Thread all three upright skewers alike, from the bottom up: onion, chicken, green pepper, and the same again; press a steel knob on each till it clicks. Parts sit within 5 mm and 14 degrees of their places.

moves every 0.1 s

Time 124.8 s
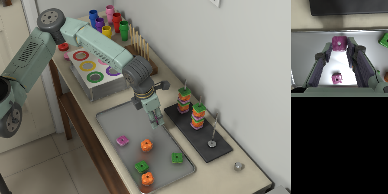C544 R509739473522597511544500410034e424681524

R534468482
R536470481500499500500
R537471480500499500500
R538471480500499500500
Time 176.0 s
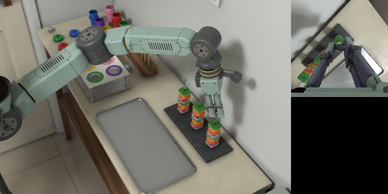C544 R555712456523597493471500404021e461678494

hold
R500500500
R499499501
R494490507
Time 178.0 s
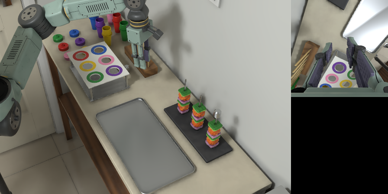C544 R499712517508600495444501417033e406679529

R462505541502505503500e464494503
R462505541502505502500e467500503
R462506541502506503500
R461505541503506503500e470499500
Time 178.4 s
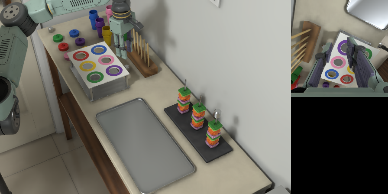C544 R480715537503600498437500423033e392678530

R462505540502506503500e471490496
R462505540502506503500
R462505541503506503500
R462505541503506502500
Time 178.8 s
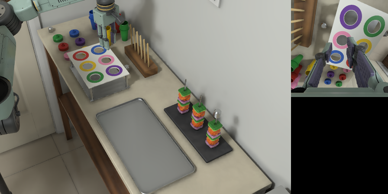C544 R464717554499600501430500429033e380677529

R462505540503505502500
R461505541503505503500
R462505541503506503500
R463505540503506502500
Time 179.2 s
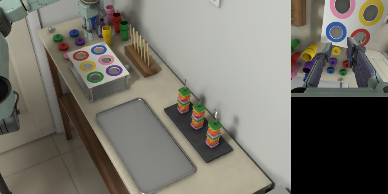C544 R447719572496600505424500435033e371679528

R463505540503506502500
R462505541503506502500
R462506540503506502500
R462505540503506502500
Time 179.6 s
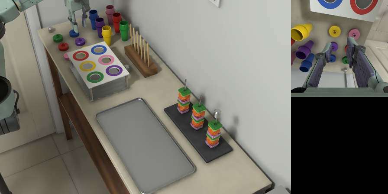C544 R433721587495600508419500441033e366681527

R462505540503506502500
R463505540504505502500
R463505540504505502500
R462505541503506502500
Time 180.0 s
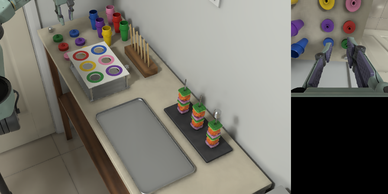C544 R414723606493599513414500449033e366682528

R463505540503506502500
R463508541504506502500
R465512539504506502500
R469524534504506502500
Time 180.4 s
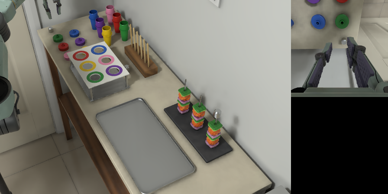C544 R400726621492598516410500456033e371685530

R476537527504506501500
R485538518504505501500
R492532512503504501500
R497520506
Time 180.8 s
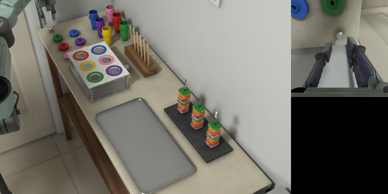C544 R390742631492597521407500464033e372693531

hold
R501501500501500500500
hold
hold
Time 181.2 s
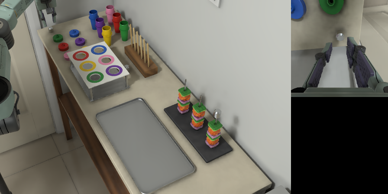C544 R390744632492597523406500465033e371694531

R500502498
R501504496
R501510496
R501515498
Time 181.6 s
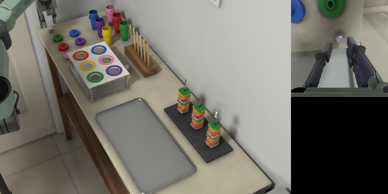C544 R390746631492597523407500464033e368695531

R500518499
R500517500
R500513500
R500507500
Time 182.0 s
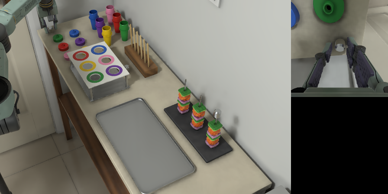C544 R390753631492597523407500465033e367698531

R500503500
R500501500
hold
hold
R500500500500500500479
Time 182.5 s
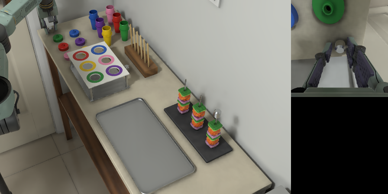C544 R390754631492597523407500465033e367698531

hold
hold
hold
hold
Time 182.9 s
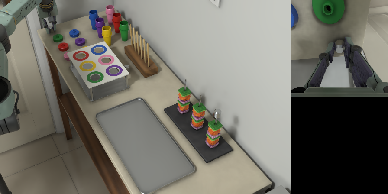C544 R390754631492597523407500465022e367698531

hold
hold
hold
hold
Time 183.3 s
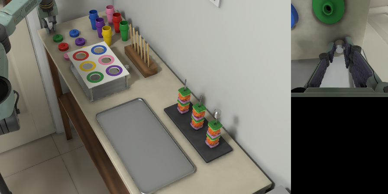C544 R390754631492597523407500464021e367698531

hold
R500489500
R500469500
R504453496
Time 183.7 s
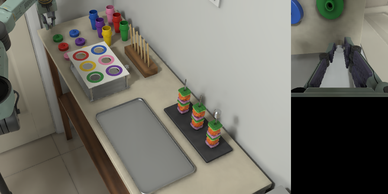C544 R390748631492597523407500464021e368696531

R510448490500501500500
R519457482
R531473472500501500500
R540486465
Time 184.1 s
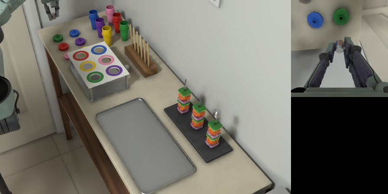C544 R401730621492597524406500466021e365686528

R541492462499501500500
R542493461
R543494461499501499500e498497499
R543494462499501500500
